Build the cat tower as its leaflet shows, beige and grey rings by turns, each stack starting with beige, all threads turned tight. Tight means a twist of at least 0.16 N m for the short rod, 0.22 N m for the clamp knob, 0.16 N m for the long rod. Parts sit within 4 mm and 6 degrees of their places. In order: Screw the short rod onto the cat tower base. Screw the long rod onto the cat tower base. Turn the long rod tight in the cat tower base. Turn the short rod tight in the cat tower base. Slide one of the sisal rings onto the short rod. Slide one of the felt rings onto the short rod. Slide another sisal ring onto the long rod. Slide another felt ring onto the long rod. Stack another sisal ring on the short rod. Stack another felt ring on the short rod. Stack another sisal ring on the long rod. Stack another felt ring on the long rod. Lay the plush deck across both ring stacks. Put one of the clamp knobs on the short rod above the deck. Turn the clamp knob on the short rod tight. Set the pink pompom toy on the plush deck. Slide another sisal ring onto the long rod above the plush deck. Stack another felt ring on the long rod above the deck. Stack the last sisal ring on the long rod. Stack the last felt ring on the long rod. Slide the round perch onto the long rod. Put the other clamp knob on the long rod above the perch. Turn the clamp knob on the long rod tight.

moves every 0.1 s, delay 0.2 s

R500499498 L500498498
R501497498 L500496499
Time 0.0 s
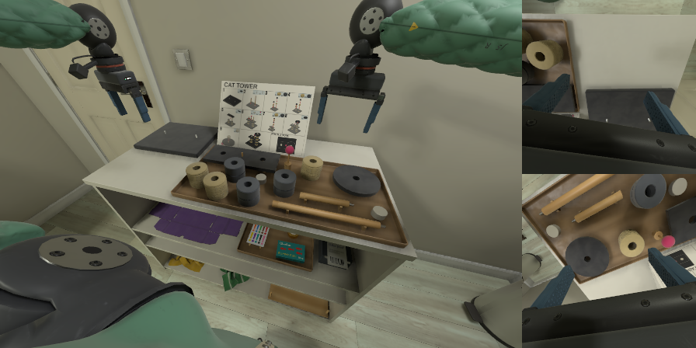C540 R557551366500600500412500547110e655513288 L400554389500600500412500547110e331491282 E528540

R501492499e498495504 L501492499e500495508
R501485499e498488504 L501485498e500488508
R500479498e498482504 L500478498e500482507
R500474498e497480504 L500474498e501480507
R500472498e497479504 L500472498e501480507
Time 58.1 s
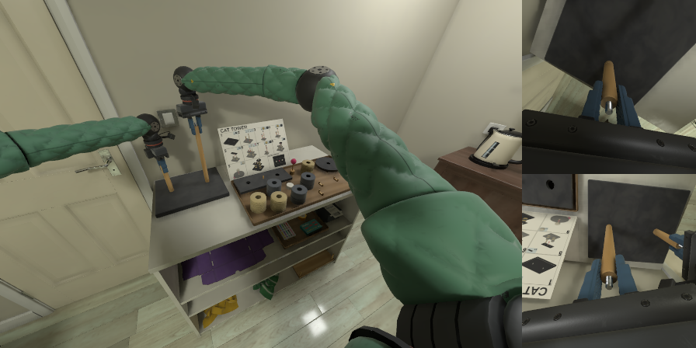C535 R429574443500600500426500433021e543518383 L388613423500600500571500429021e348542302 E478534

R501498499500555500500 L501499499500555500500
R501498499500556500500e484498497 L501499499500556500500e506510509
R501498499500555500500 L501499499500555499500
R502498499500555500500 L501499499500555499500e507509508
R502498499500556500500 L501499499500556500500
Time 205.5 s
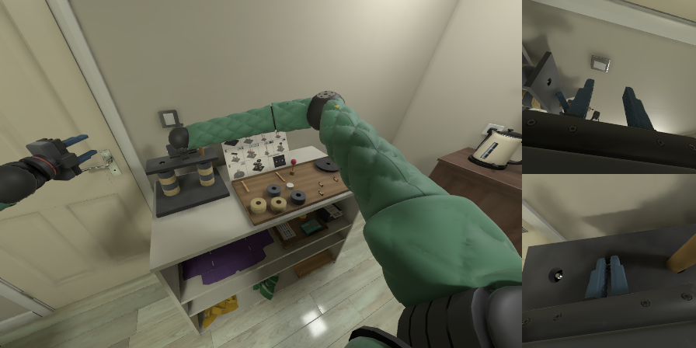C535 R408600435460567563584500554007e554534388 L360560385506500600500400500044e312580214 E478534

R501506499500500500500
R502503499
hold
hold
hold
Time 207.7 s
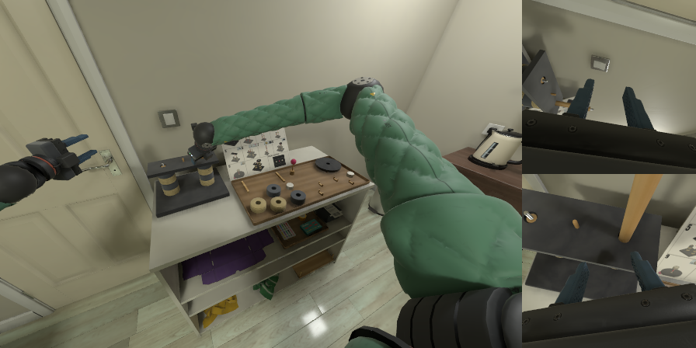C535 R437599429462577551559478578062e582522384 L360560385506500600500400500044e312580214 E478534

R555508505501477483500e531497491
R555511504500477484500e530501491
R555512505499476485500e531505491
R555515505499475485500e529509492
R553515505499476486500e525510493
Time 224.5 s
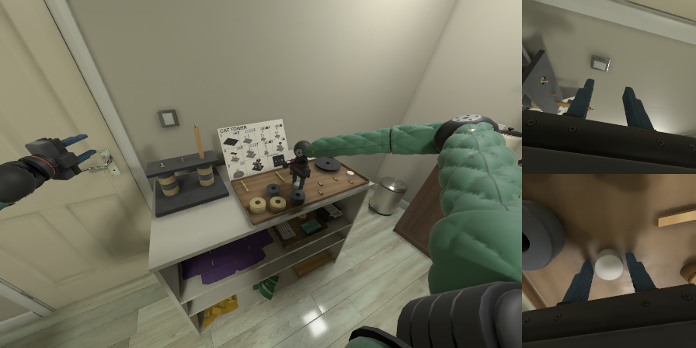C535 R551647440500600500455500590054e640544361 L359560385506500600500400500044e311580214 E478534

R501485499500500500508
R509477502500502500500
R522472506500503500500
R536477511500505500500e510495491
R546487514500506500500
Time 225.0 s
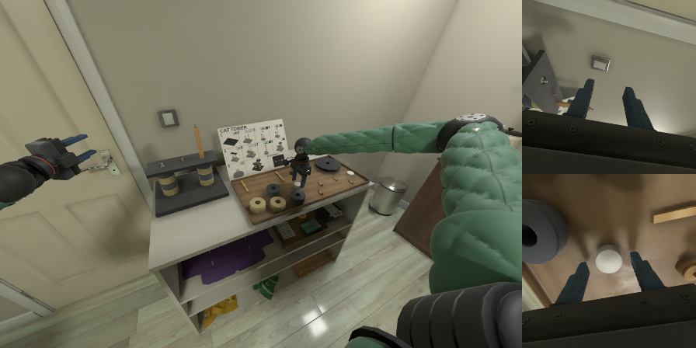C535 R554641440500600500457500590062e644542358 L359560385506500600500400500044e311580214 E478534

R551495516500506500500
R552498516500507499500
R552497516500507499500e507503494
R551495516500507500500e505502496
R550494516500506500500e505503495
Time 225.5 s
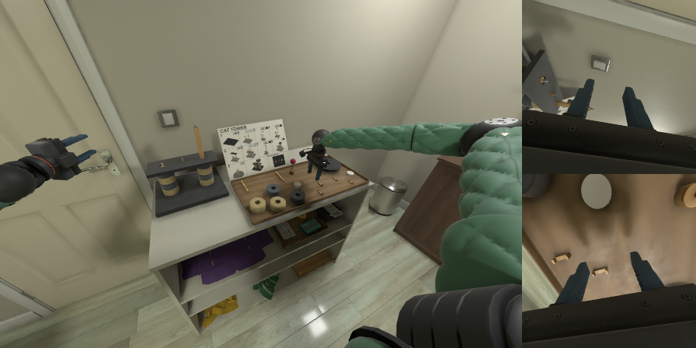C535 R576636448500600500466500594062e651544351 L359560385506500600500400500044e311580214 E478534

R552496516501507499500e503504497
R550496516501507499500e501503499
R551495516500507500500e499502501
R551496515500507500500
R550495515500506499500
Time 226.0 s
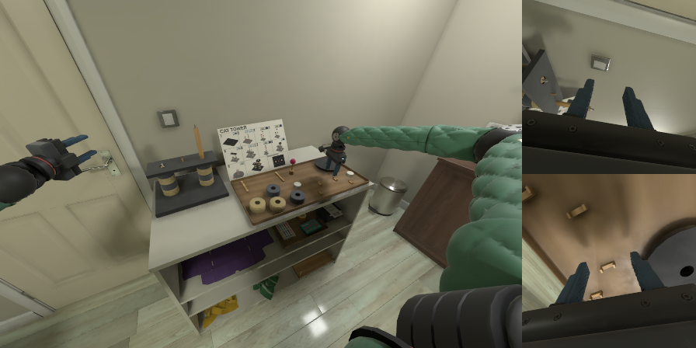C535 R603635457500600500478500598062e656546346 L359560386506500600500400500044e310580214 E478534

R546496514500506499500
R542495513501506499500
R532496510501504499500
R522497506501503500500e491498511
R510497502e492497509
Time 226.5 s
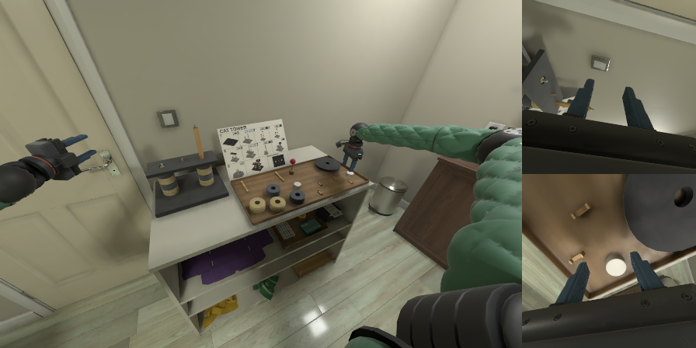C535 R630634466500600500491500600062e657547345 L359560385506500600500400500044e310580214 E478534

R504496500e493499508
R501498498500500499500e493502508
hold
hold
R499503499
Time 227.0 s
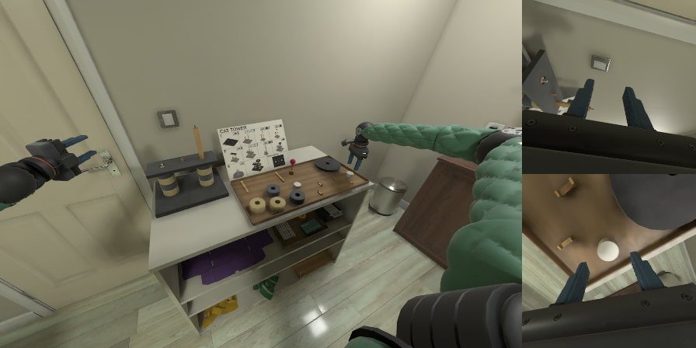C535 R635634467500600500492500600062e656547345 L359560385506500600500400500044e310580214 E478534

R499511498
R499520497
R499526498
R499523498
R499516498
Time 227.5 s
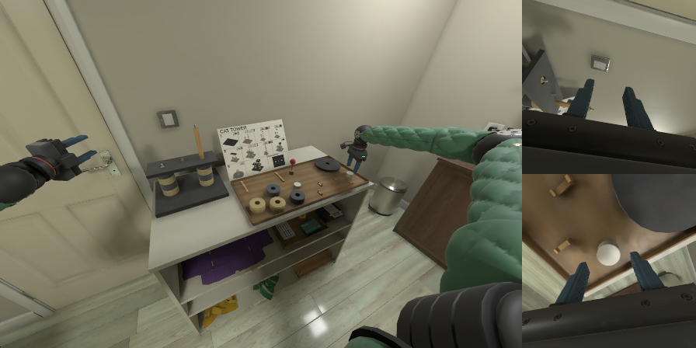C535 R635641467500600500492500600062e655550347 L359560386506500600500400500044e310580214 E478534

R499508498
hold
R499498498
R499498498500500500460
R499498499500500500460
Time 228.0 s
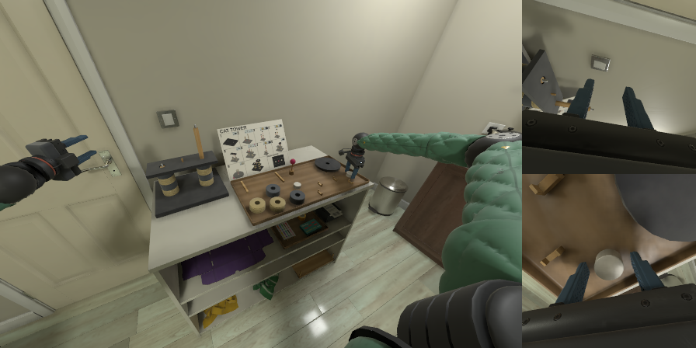C535 R634648467500600500492500600062e654551348 L359560385506500600500400500044e310580214 E478534

R500498499500500500460
R500498499500500500460
R500497498500500500490
R499498498500500500490
R499498498500500500490
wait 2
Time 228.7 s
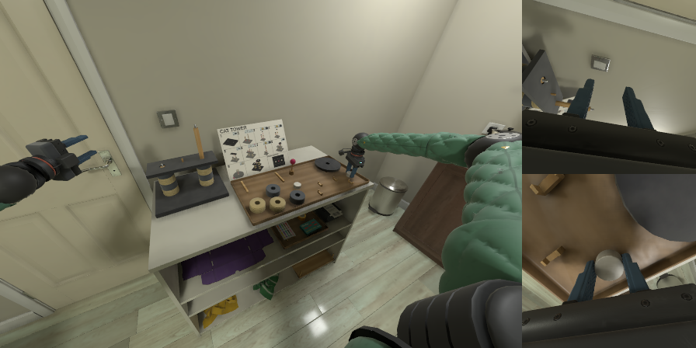C535 R634648467500600500492500600039e654551348 L359560385506500600500400500044e310580214 E478534

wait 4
R500497498
hold
hold
R499489499
R497480498
R488469496500497500500
R477464493500493500500
R462469490500489500500
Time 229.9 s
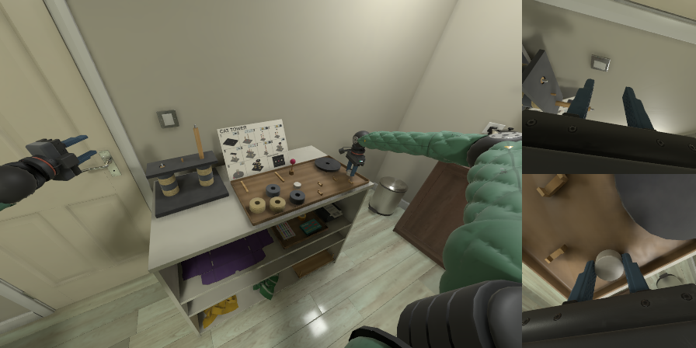C535 R634644467500600500492500600039e655550347 L359560385506500600500400500044e310580213 E478534

R453480487500487500500
R448486487500486500500
R446486487500485500500e488491512
R446486487500485500500
R446485486500485500500
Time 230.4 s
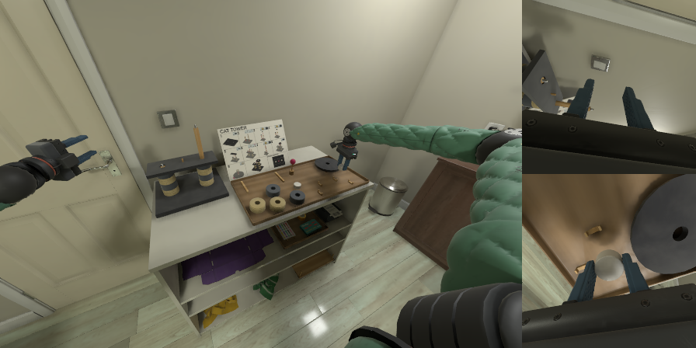C535 R611631462500600500470500595039e656546346 L359560386506500600500400500044e310580214 E478534

R446486485499485501500
R447486486499486501500
R447486486500486500500e480492519
R448486487500486500500e478490520
R446485486500485500500e476490521
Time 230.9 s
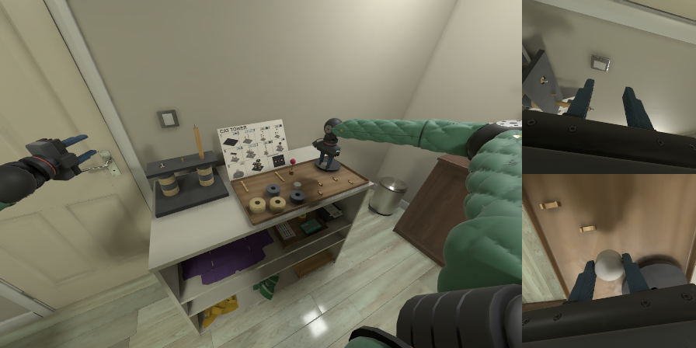C535 R586625456500600500448500585039e652543350 L359560385506500600500400500044e310580214 E478534

R446486486500485500500e475492521
R447486486500485501500e474492521
R448486487500485501500e471489522
R448486487500486500500
R446486486500486500500
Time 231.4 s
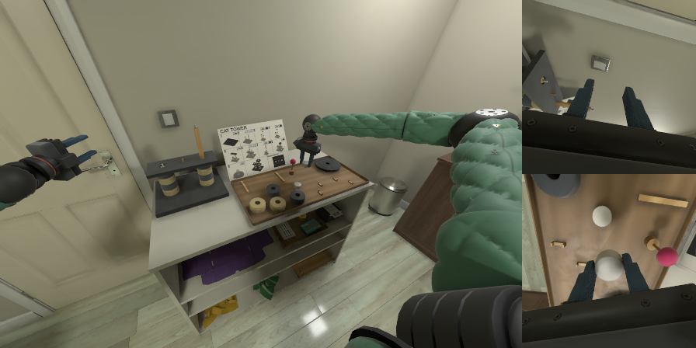C535 R558619449500600500427500568039e643538357 L359560385506500600500400500044e311580214 E478534

R447486486500485500500
R448486487500485500500e465492522
R448486487500485500500e462489522
R447486486500485501500
R447486486500486501500
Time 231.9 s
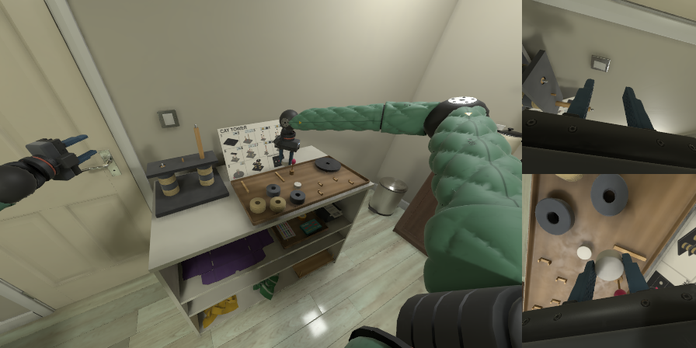C535 R530612442500600500411500546039e630533367 L359560385506500600500400500044e311580214 E478534

R448486486500486500500
R448486487500485500500e456491519
R448487487500485500500
R448486487500486501500
R449486487500486501500
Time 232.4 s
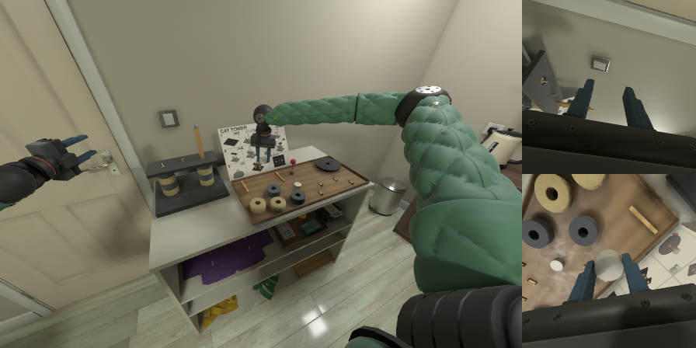C535 R499605435500600500401500517039e608527377 L360560385506500600500400500044e311580214 E478534

R450487487500485501500e453495514
R448487486500485500500
R448486487500485500500
R449488488500486500500
R448489489500485501500e448500509
